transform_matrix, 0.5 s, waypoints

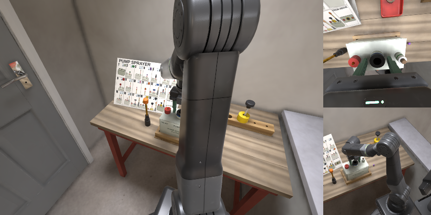R 453 166 169, 0 0 -100, 1 -100 0, 58. Base. Camera -92 34 676, 69 30 -66, 40 -92 0
matrix: 1.000 0.006 0.001 0.453 0.006 -1.000 0.001 0.166 0.001 -0.001 -1.000 0.169; gripper: 0.058
base: 0.000 0.000 0.000

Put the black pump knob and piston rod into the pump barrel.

matrix: 1.000 0.006 0.001 0.462 0.006 -1.000 0.001 0.153 0.001 -0.001 -1.000 0.198
base: 0.000 0.000 0.001
